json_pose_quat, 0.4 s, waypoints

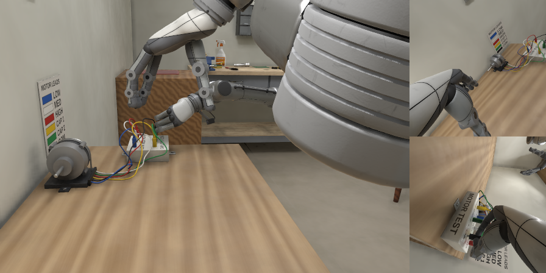R 788 -274 865, 87 7 -49, -6 100 5, 0, tips 18 41 121, 19 61 123, 7 48 69, -11 46 61. L 582 183 1056, 0 0 -100, -100 0 0, 104, tips 9 10 133, 25 -112 135, 6 -113 135, -11 -113 131. Camera 429 696 1157, 18 -94 -29, -98 -20 2
{"right": {"position": [0.788, -0.274, 0.865], "rotation": [0.505, -0.015, 0.863, 0.035], "gripper": 0.000, "thumb": [0.018, 0.041, 0.121], "index": [0.019, 0.061, 0.123], "middle": [0.007, 0.048, 0.069], "ring": [-0.011, 0.046, 0.061]}, "left": {"position": [0.582, 0.183, 1.056], "rotation": [0.000, 0.707, -0.707, -0.001], "gripper": 0.104, "thumb": [0.009, 0.010, 0.133], "index": [0.025, -0.112, 0.135], "middle": [0.006, -0.113, 0.135], "ring": [-0.011, -0.113, 0.131]}}

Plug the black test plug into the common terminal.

{"right": {"position": [0.788, -0.274, 0.851], "rotation": [0.502, -0.013, 0.864, 0.035], "thumb": [0.021, 0.070, 0.106], "index": [0.025, 0.034, 0.104]}}
